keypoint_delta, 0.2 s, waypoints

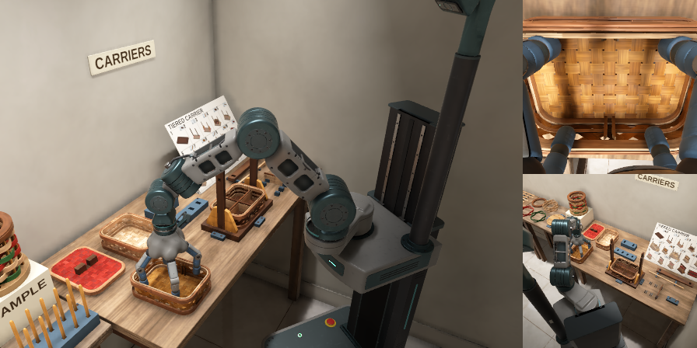R -235 791 831, 0 100 0, 36 0 -93, 122, tips 0 -71 158, 70 0 158, 0 70 158, -70 0 159. Base. Camera 1646, 1 49 87, 100 -2 0

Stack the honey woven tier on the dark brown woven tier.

R501494501495499516507499482t500491498i511500499m500510499r489500497 B500500500
